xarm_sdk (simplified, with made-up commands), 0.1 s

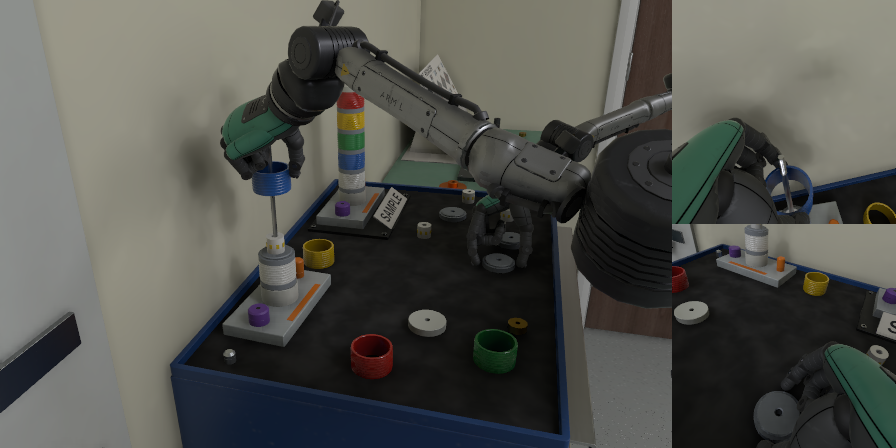R 396 -142 15, -6 50 -86, 99 12 0, 36, tips 15 11 125, 15 81 126, 7 43 74, -10 41 66, -21 40 59. L 690 58 212, 5 -50 -87, -99 -10 0, 29, tips 15 -16 124, 15 -73 125, 6 -45 63, -10 -43 56, -22 -41 51. Base. Camera 399 733 461, 26 -87 -41, -96 -28 -3
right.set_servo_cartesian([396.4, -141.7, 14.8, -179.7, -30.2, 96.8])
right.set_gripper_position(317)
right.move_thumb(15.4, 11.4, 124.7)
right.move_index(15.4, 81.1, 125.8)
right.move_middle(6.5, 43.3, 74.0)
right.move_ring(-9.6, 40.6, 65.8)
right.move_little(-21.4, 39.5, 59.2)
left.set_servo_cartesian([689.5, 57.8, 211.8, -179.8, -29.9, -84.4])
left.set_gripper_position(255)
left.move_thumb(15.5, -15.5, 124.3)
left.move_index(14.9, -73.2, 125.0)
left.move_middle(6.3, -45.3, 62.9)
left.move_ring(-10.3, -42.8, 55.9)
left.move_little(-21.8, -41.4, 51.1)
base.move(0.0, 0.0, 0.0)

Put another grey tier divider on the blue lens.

right.set_servo_cartesian([396.6, -141.7, 14.4, -179.7, -30.2, 96.6])
right.set_gripper_position(274)
right.move_thumb(15.4, 13.5, 124.7)
right.move_index(15.4, 76.0, 125.8)
right.move_middle(6.5, 43.6, 73.7)
right.move_ring(-9.7, 40.6, 65.9)
right.move_little(-21.1, 39.5, 58.9)
left.set_servo_cartesian([689.9, 56.7, 172.4, -179.8, -29.9, -84.4])
left.set_gripper_position(120)
left.move_thumb(16.4, -31.2, 122.1)
left.move_index(17.2, -58.3, 122.0)
left.move_middle(6.3, -44.6, 62.5)
left.move_ring(-10.6, -42.3, 56.1)
left.move_little(-21.0, -40.5, 51.9)
base.move(0.0, -0.1, 0.0)
